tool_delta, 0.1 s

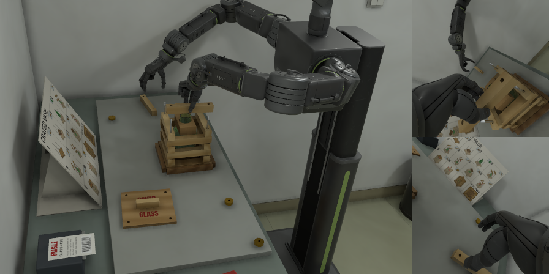R -165 798 1637, -1 100 -2, -92 -2 -40, 63, tips 13 1 104, 20 77 106, 5 78 106, -8 34 55, -18 32 50. L -17 691 1289, -19 98 -5, 25 0 -97, 17, tips 13 -24 104, 20 -53 106, 5 -54 105, -9 -36 47, -18 -35 43. Base. Camera 1788, 3 53 85, 100 -5 0

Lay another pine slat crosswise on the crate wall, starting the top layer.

R447499555501500498499t500500500i500500500m500500500r500500499l500500500 L502497500500500500485t502483495i499509497m501506498r500500500l500500500 B500500500
